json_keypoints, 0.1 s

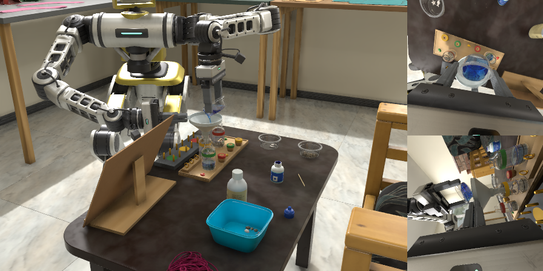R 437 217 140, -3 100 4, -2 3 -100, 1. L 445 308 187, 3 8 -100, 95 -31 0, 72. Base. Camera 1608 360 586, -92 -7 -39, -7 100 -1
{"right": {"points": [441.3, 97.1, 136.1, 437.7, 216.6, 150.6, 437.1, 217.4, 130.1]}, "left": {"points": [441.5, 299.1, 306.2, 488.4, 293.9, 186.7, 400.9, 322.3, 186.5]}, "base": [0.0, 0.0, 0.000]}

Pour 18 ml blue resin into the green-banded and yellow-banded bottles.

{"right": {"points": [441.1, 97.0, 136.1, 437.5, 216.5, 150.6, 437.0, 217.2, 130.3]}, "left": {"points": [441.5, 299.3, 306.3, 486.4, 294.7, 186.7, 402.7, 321.7, 186.6]}, "base": [0.0, 0.0, 0.001]}
